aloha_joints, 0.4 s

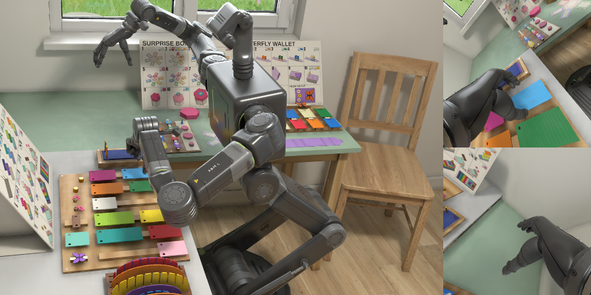R joints 100 99 -59 122 -88 84 -155, 368 -429 255, 0 0 -100, 100 0 0, 96, tips 15 -12 123, 21 106 124, 4 106 125, -13 107 122, -28 104 102. L joints 73 23 -74 118 74 -67 -5, 334 -67 49, 0 -2 -100, 7 100 -2, 62, tips 15 -9 125, 24 -85 126, 6 -85 125, -10 -40 66, -21 -39 60. Torso joints 193. Base. Camera 711 1493 1060, -33 -80 -50, -94 33 10
[1.270, 0.404, -1.289, 2.067, 1.293, -1.177, -0.083, 0.64, 0.015, -0.009, 0.125, 0.024, -0.085, 0.126, 0.006, -0.085, 0.125, -0.010, -0.040, 0.066, -0.021, -0.039, 0.060, 1.747, 1.724, -1.029, 2.129, -1.532, 1.466, -2.713, 1.00, 0.015, -0.012, 0.123, 0.021, 0.106, 0.124, 0.004, 0.106, 0.125, -0.013, 0.107, 0.122, -0.028, 0.104, 0.102, 0.193, 0.000, 0.000, 0.000]

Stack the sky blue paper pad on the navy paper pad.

[1.253, 0.407, -1.306, 2.060, 1.276, -1.170, -0.093, 0.64, 0.015, -0.008, 0.125, 0.024, -0.086, 0.126, 0.006, -0.085, 0.125, -0.010, -0.040, 0.066, -0.022, -0.039, 0.060, 1.747, 1.723, -1.028, 2.130, -1.532, 1.467, -2.712, 1.00, 0.015, -0.012, 0.123, 0.021, 0.106, 0.124, 0.004, 0.106, 0.125, -0.013, 0.107, 0.122, -0.028, 0.104, 0.102, 0.193, 0.000, 0.000, 0.000]
